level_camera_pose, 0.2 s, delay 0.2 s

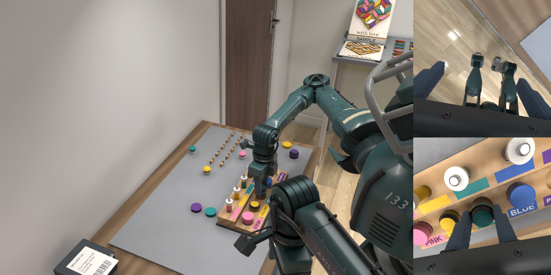R 159 848 948, 0 100 -1, 59 0 81, 33. L 127 626 442, 0 100 0, -12 0 99, 110. Base. Camera 913, -1 56 83, 100 3 0
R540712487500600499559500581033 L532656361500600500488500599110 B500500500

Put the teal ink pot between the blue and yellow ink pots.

R540717487500600499559500581000 L532657361
